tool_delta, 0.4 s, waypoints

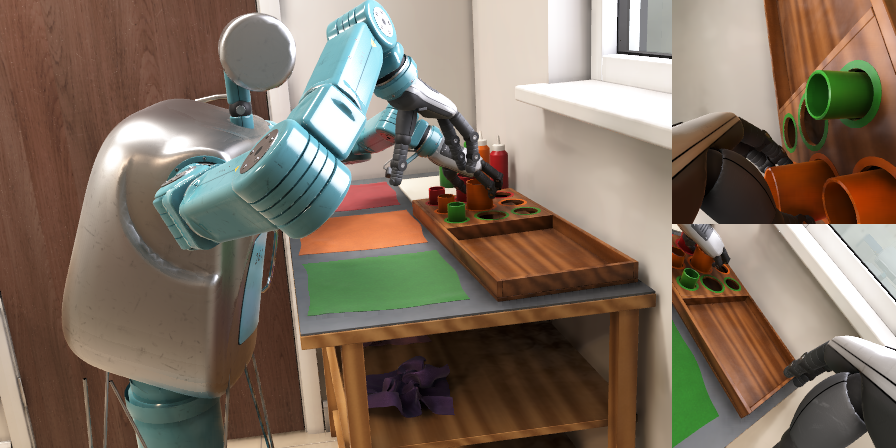R 115 224 1010, 0 100 0, 88 0 47, 96, tips 15 -12 123, 21 106 124, 4 106 125. L 257 370 1441, 42 75 51, -79 2 62, 45, tips 14 -17 124, 21 -77 125, 4 -76 125. Base. Camera 442, -2 28 96, 100 9 0

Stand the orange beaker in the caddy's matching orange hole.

R500500500 L500500500500500500499t500501500i500499500m500499500 B500500500
